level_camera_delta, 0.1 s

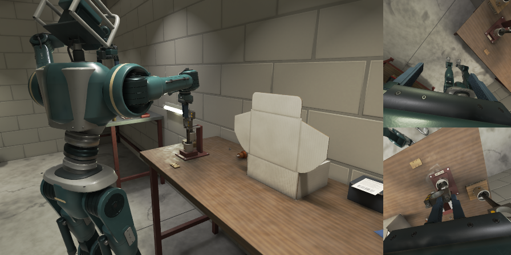R -42 274 1350, 0 100 -1, -37 1 93, 21. L -448 28 1321, 0 100 0, 88 0 -47, 110. Base. Camera 516, 0 25 97, 100 2 0

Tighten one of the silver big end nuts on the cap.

R500501500501449500501 L500500500 B500500500
